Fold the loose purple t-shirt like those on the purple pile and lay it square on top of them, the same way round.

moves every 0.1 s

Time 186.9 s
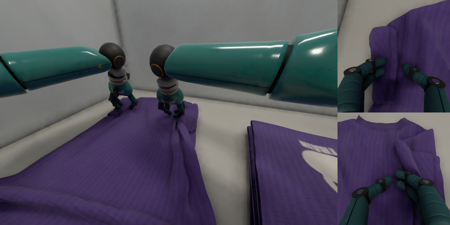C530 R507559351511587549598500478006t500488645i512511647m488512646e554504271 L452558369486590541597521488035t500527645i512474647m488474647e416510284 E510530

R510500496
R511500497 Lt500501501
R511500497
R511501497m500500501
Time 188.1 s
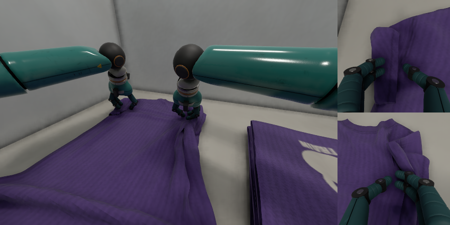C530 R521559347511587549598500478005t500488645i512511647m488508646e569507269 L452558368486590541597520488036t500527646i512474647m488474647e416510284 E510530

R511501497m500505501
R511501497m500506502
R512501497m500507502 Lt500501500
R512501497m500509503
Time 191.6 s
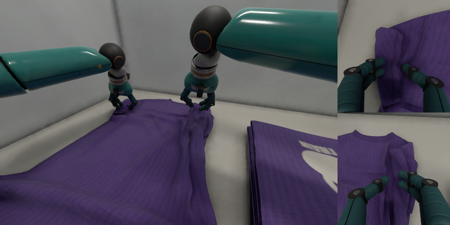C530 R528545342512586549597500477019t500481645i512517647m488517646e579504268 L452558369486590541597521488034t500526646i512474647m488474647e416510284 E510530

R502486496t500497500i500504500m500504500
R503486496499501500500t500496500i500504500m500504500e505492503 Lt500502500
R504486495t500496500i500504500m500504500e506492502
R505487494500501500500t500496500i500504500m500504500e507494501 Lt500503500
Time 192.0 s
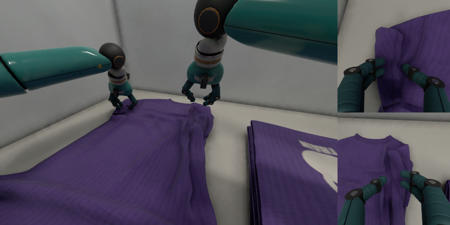C530 R529538340512587548597500476028t500477645i512522647m488522646e581501269 L452558369486590541597521488035t500526645i512474647m488474647e416510284 E510530

R507486494t500496500i500504500m500504500
R508487494500501500500t500496500i500504500m500504500
R508488494i500504500m500504500
R507490494499501499500t500497500i500503500
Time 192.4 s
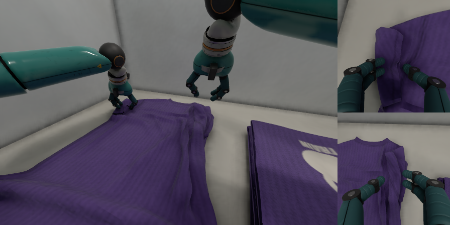C530 R532533337513587548597500474036t500473645i512526647m488526647e585499268 L452558369486590541597521488036t500527645i512474647m488474647e416510284 E510530

R506492496m500502500
R504494497 Lt500502501
hold
R501500499
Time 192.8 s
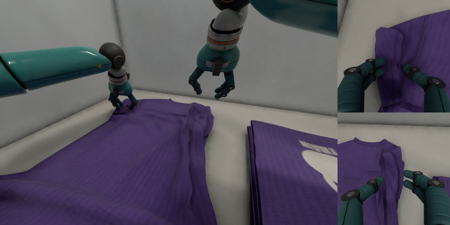C530 R534531336514587548597499474039t500471645i512527647m488527647e586498268 L452558369486590541597521488036t500527645i512474647m488474647e416510284 E510530

hold
hold
R503501504500500502500t500501500i500499500m500499500
R507502507499500504500t500503500i500497500m500497500
R511505511498499505500t500508498i500494499m500494499
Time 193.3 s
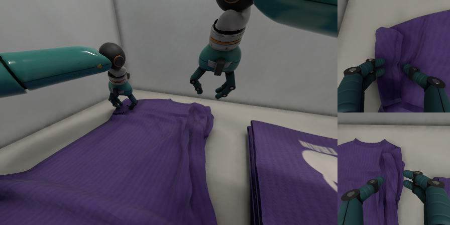C530 R535531337511587547597502474037t500472645i512527647m488527647e588498267 L452558369486590541597521488036t500527645i512474647m488474647e416510284 E510530

R513506513498498507500t500503500i500497500m500497500
R514508515497497509500t500505499i500496499m500496499
R515510516497497509500t500513496i500490497m500490497
R515512516497498510500t500503501i500496501m500496501
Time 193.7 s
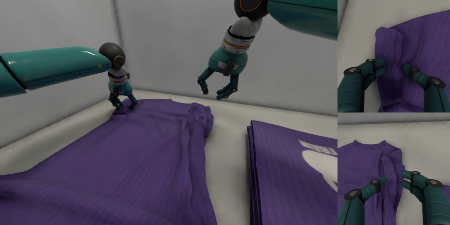C530 R541535343499590544597512477023t500480644i512520645m488521645e591499265 L452558369486590541597521488036t500527645i512474647m488474647e416510284 E510530

R514513514497498510500t500501501i500497501m500498501
R512514512497497510500t500499503i500499502m500499502
R510515510497497510500t500504499i500497499m500497499
R507516508497498510500t500515494i500489496m500488496e502503496
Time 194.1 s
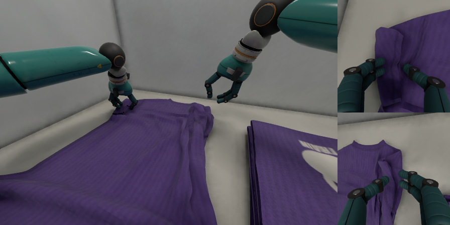C530 R546541349484591539595526480017t500483645i512517647m488517646e593502263 L452558369486590541597521488036t500527645i512474647m488474647e416510284 E510530

R505516506497498509500t500504500i500495500m500495500e501504497
R504517504498498507500
R502519501498498506500t500496502i500502501m500502501
R500516501t500508497i500493498m500493498
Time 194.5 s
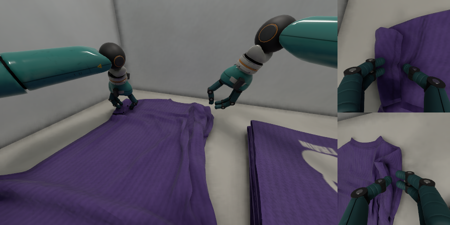C530 R548548350472590535592536481007t500488645i512512646m488512646e593505262 L452558369486590541597521488036t500527645i512474647m488474647e416510285 E510530

R499516501t500500501i500499501m500499501 Lt500501501
R500514500t500505499i500495499m500496499
R500509500t500496502i500502501m500503501
R500504500i500502501m500502501
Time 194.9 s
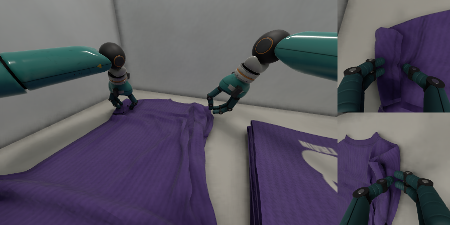C530 R547554350471589534591536482000t500491644i512508646m488509645e592507261 L453558369486590541597520488035t500527646i512474647m488474647e416510285 E510530

Ri500503501
Rt500498501
hold
R500501500 Lt500502500
R498502501
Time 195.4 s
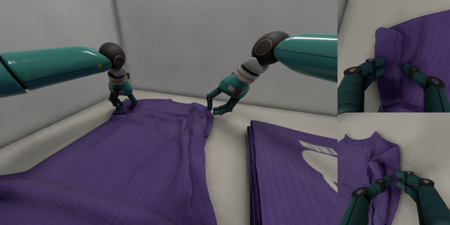C530 R547554350471589535591536482007t500488645i512511647m488511647e592507261 L452558369486590541597520488036t500527646i512474647m488474647e416510285 E510530

R497503502
R497504501
R499505500 Lt500501500
R500506500
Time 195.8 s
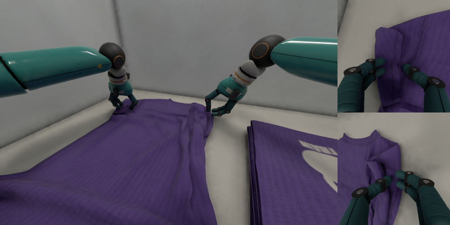C530 R547556350471589534591536482007t500488645i512511647m488511647e590508261 L452558369486590541597520488036t500527645i512474647m488474647e416510284 E510530

R500505501
R500505501
R500505500
R500504500
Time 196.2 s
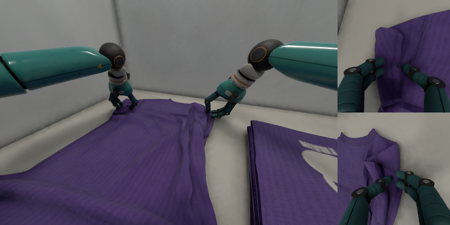C530 R546558351471589534591536482007t500488645i512511647m488511647e590509261 L452558369486590541597521488036t500527645i512474647m488474647e416510284 E510530

R500504500
R500503500
R500503500
R500503500
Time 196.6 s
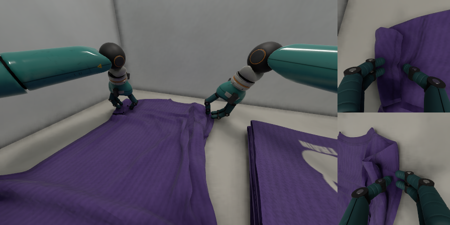C530 R547559351471589534591536482007t500488645i512511647m488511647e590509261 L452558369486590541597521488036t500527645i512474647m488474647e416510284 E510530

R500503500
R500503500
R500503500
R500503500
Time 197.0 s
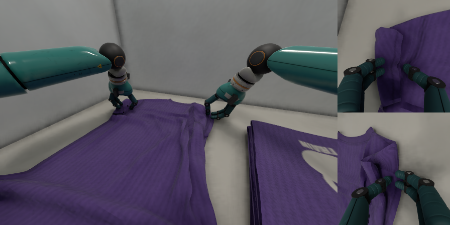C530 R547560351471589535591536482006t500488645i512511647m488510646e589509260 L452558369486590541597521488036t500527645i512474647m488474647e416510284 E510530

R499500500 L500500500
R499499500m500503501
hold
Rm500503501
Rm500503501
Lt500500501
Rm500503501
R500501500
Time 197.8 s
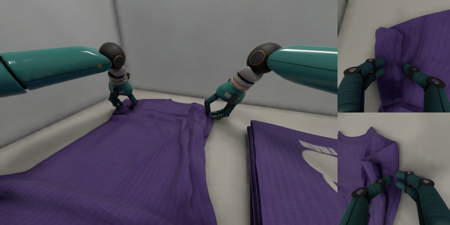C530 R546560351471589534591536482007t500488645i512511647m488511646e589509261 L452558368486590541597521488036t500527646i512474647m488474647e416510284 E510530

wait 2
R501502500
R502502499
R504501499m500503502
R505501498m500504502 Lt500500499
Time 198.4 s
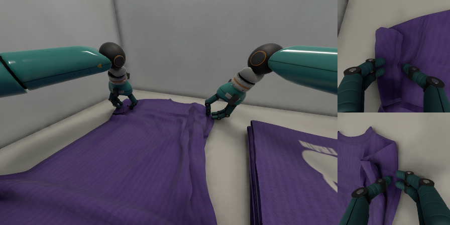C530 R547560350471589534591536482006t500488645i512511647m488510646e590510260 L452558369486590541597521488036t500527646i512474647m488474647e416510285 E510530

R506501498
R507501498
R507501498m500505502
R507501498
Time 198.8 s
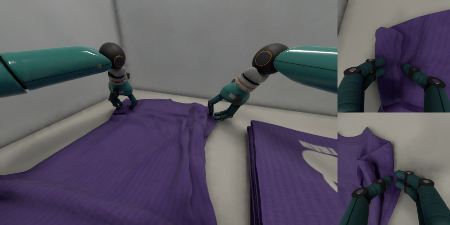C530 R550560349471589534591536482006t500488645i512511647m488510646e592510259 L452558369486590541597521488035t500527645i512474647m488474647e416510284 E510530

R508501497
R508501497
R508501497m500505502
R508501497
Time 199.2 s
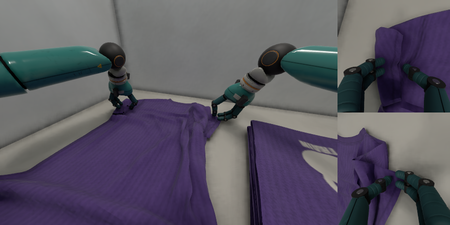C530 R553560348471589535591536482006t500488645i512511647m488511647e594510257 L452558369486590541597521488035t500527645i512474647m488474647e416510285 E510530

R507501498m500506502
R506501498
R505501498
Rm500505501
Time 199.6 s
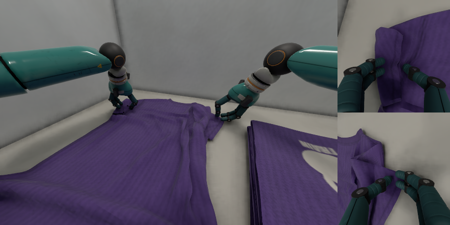C530 R556560347471589535591536482007t500488645i512511647m488511647e596510256 L452558369486590541597521488035t500527645i512474647m488474647e416510285 E510530

Rm500505501
Lt500500501
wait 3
Lt500501500
hold
hold
R501501500
R503501499m500504502
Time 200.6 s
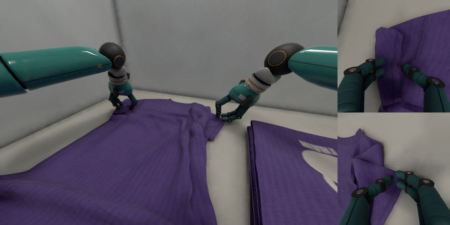C530 R556560347471589534591536482007t500488645i512511647m488512646e596510256 L452558369486590541597521488036t500527646i512474647m488474647e416510285 E510530

R505501498
R506501498
R507501498
R508501498
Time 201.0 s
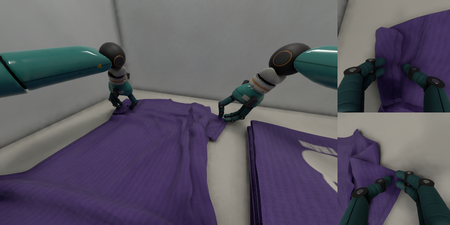C530 R559560346471589534591536482007t500488645i512511647m488511647e598510255 L452558369486590541597521488036t500527646i512474647m488474647e416510285 E510530

R508501497 Lt500500499
R508501497
R507501498
R506501498
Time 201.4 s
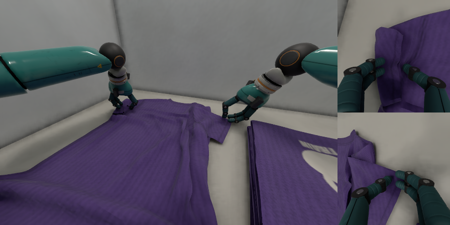C530 R562560345471589534591536482007t500488645i512511647m488511647e600511253 L452558369486590541597521488036t500527645i512474647m488474647e416510285 E510530

R504501498
R503501499
Lt500500501
hold
hold
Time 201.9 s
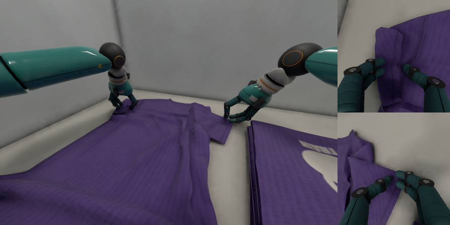C530 R563560344471589534591536482007t500488645i512511647m488511647e600511253 L452558369486590541597521488035t500527646i512474647m488474647e416510285 E510530

hold
R500498500m500505501
R500494500t500499500i500501500m500506501
R500489501m500506501
R499487501t500497500i500503500m500503500 Lt500501500
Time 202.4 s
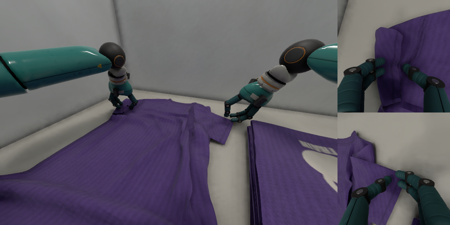C530 R563558344471589534591536482010t500487645i512512647m488516648e601510253 L452558368486590541597521488035t500527646i512474647m488474647e416510284 E510530

R499488500499501499500t500498500m500499499
R499491500499502498500t500496500i500504500m500500499
R498494499498503495500
R496497497497505493500t500496500i500504500m500502500
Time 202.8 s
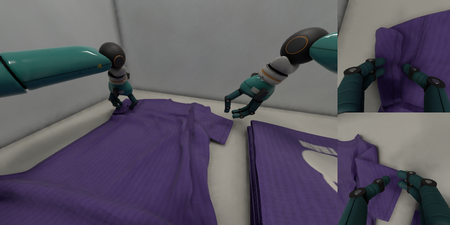C530 R563554344476591534592532478016t500483646i512515647m488516647e601508254 L452558369486590541597521488036t500527646i512474647m488474647e416510285 E510530

R494498494497506492500t500496500i500504500m500503500
R493499492497506491500t500496500i500504500m500503500
R492499491496506491500t500496500i500505500m500505500
R490499489496506492500t500497500
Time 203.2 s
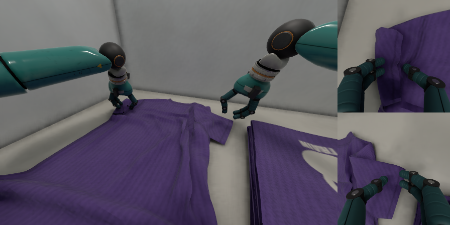C530 R560553341491595531593519469024t500479646i512520647m488520647e599506257 L452558369486590541597521488036t500527646i512474647m488474647e416510285 E510530

R489499487496505492500t500495500i500505500m500505500
R488499486497505491500
R488500486497505492500t500495500i500505500m500504500
R489501487497504494500m500504500
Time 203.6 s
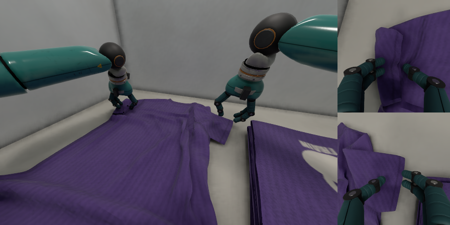C530 R556552335505596526592506461034t500474646i512525647m488525647e595506259 L452558369486590541597521488036t500527646i512474647m488474647e416510284 E510530

R491500489497503495500t500497500i500503500
R494500493498503496500
R497500496
hold
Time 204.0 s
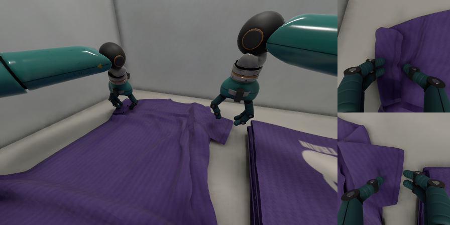C530 R553552331511597523590500457039t500471646i512528647m488527647e593507260 L452558369486590541597521488036t500527646i512474647m488474647e416510284 E510530

hold
hold
R500501501
R499503501
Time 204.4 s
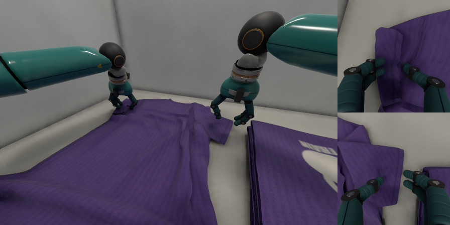C530 R553553332511597523590500457040t500471646i512528647m488528647e593507260 L452558369486590541597521488036t500527646i512474647m488474647e416510284 E510530

R498505500
R498506500
R499505501 Lt500500499
R500505501e501499500
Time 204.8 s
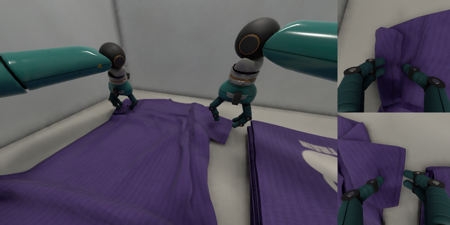C530 R552555332511597523590500457040t500471646i512528647m488528647e592507260 L452558369486590541597521488036t500527645i512474647m488474647e416510285 E510530

R500506500
R500506500
R500506500 Lt500500501
R500506500
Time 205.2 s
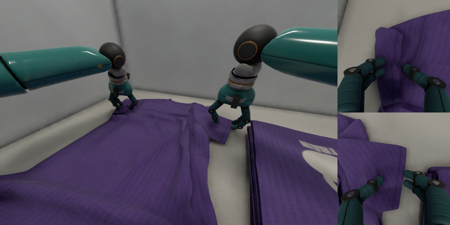C530 R552557332511597523590500457040t500471646i512528647m488528647e592508260 L452558369486590541597521488036t500527645i512474647m488474647e416510284 E510530

R500506500
R500505500
R500504500
R500504500
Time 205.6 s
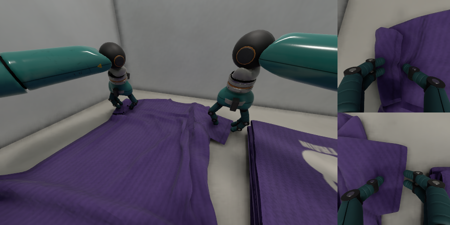C530 R552559332511597523590500457040t500471646i512528647m488528647e592509260 L452558369486590541597521488035t500527646i512474647m488474647e416510284 E510530

R500503500
R500503500
hold
R500502500
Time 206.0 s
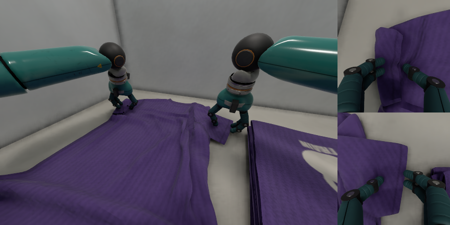C530 R552561332511597523590500457040t500471646i512528647m488528647e592509259 L452558369486590541597521488035t500527646i512474647m488474647e416510284 E510530

R500502500
R500503500
R500504500
R500500500
hold
Rm500501500
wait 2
Lt500501500
R500500500
R500501500m500501501
R500502500
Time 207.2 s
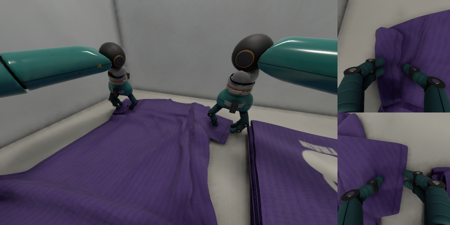C530 R552561332511597523590500457040t500471646i512528647m488528646e591509259 L452558368486590541597521488036t500527645i512474647m488474647e416510285 E510530

R500503500 L500500500
R500504500t500502500i500499500m500499500
Rt500508498i500494499m500495499
Rt500514496i500489497m500490498
R499503500t500515496i500488497m500488498
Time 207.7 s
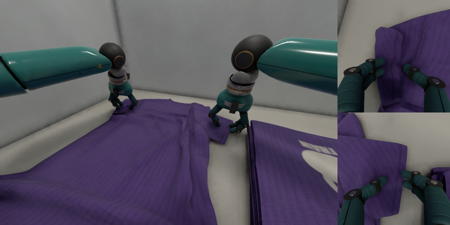C530 R553561332511597523590500457024t500481643i512521645m488523645e591510260 L452558368486590541597521488036t500527645i512474647m488474647e416510285 E510530

Rt500511497i500491498m500489498
Rt500491503i500506502m500504502
Rt500488504m500508503
R500500500500500500500m500510503 Lt500499500
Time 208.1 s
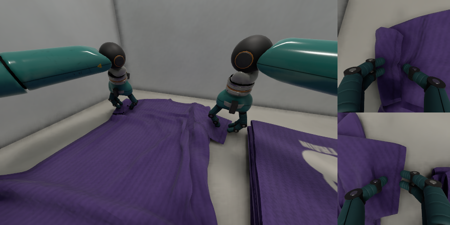C530 R552561332511597523590500457027t500477645i512522646m488519645e591510259 L452558368486590541597521488036t500527645i512474647m488474647e416510285 E510530

Rm500510503
Rm500510503
Rm500509503
hold
R501503500499500498500i500499500 Lt500501500
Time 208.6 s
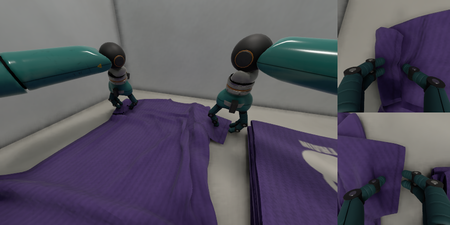C530 R552561332511597523590500457032t500475646i512524646m488524647e591509260 L452558368486590541597521488035t500526645i512474647m488474647e416510285 E510530

R501503500498500494500
R500503500497500492500
hold
Rt500503499i500499499m500498499
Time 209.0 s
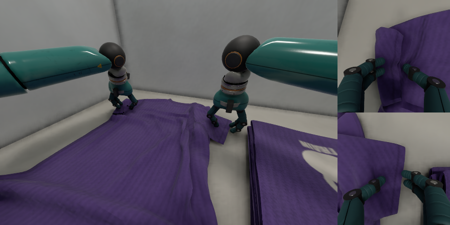C530 R552561332519596520590491457034t500475646i512523646m488529648e588508262 L452558368486590541597521488036t500527645i512474647m488474647e416510285 E510530

Rt500510497i500493498m500488496
R501503499t500517494i500488496m500482494
R501503500t500519493i500486496m500482495
Rt500508498i500493499m500492499
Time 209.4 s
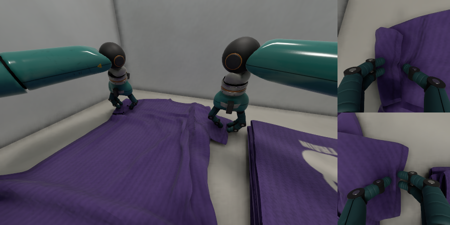C530 R552562332519596520590491457007t500490641i512513643m488513643e588508262 L452558368486590541597521488036t500527645i512474647m488474647e416510284 E510530

R500501500t500497503i500501502m500500502
R499502500t500491505i500505503m500505503
R500503500t500494504m500504503
R500504500t500497502i500501501
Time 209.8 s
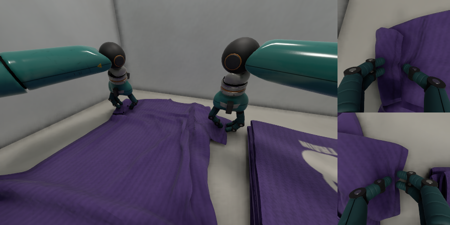C530 R552562332519596520590491457009t500487643i512515645m488511644e588508262 L452558369486590541597521488036t500527645i512474647m488474647e416510285 E510530

Rm500503502
hold
R501504500t500495502i500502501m500505502
R501503500t500492502i500505501m500508502
Rt500491502i500506501m500509502
Rt500491502m500510502
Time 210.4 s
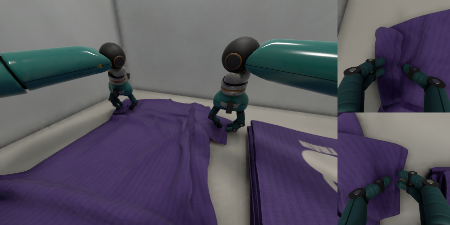C530 R552561332519596520590491457015t500485644i512518646m488515645e588508262 L452558368486590541597521488036t500527645i512474647m488474647e416510285 E510530

R500503499t500491502m500509502
R500503499t500491502
Rt500491502m500506502
R500503500t500498501i500498500m500501501 Lt500500501
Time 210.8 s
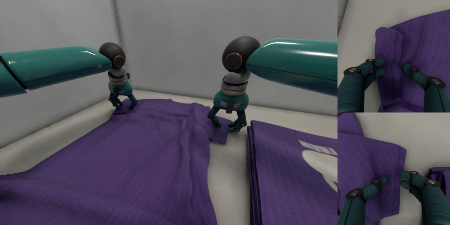C530 R552561332519596520590492457024t500480645i512520647m488521646e588508262 L452558368486590541597521488036t500527645i512474647m488474647e416510285 E510530

R500503500t500507499i500493498m500494499
Rt500516495i500487496m500487496
Rt500518493i500486495m500484495
R500502500t500515494i500488496m500486496
